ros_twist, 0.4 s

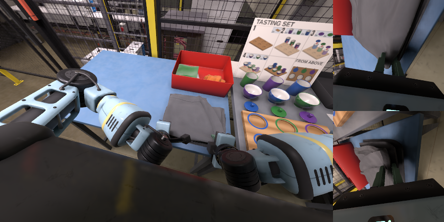R 400 -132 48, 65 4 -76, -75 -4 -65, 20. L 395 76 51, 65 3 -76, -75 -4 -65, 18. Base. Head 14 54. Camera 183 19 504, 56 14 -81, 25 -97 0

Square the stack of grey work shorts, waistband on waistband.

right_twist: {linear: {x: -0.002, y: 0.000, z: 0.008}, angular: {x: -0.01, y: 0.08, z: 0.01}}
right_gripper: {position: 0.032}
left_twist: {linear: {x: -0.002, y: 0.000, z: 0.007}, angular: {x: 0.00, y: 0.08, z: 0.02}}
left_gripper: {position: 0.032}
cmd_vel: {linear: {x: 0.001, y: -0.001}, angular: {z: -0.002}}
head: {pan: 0.00, tilt: 0.00}
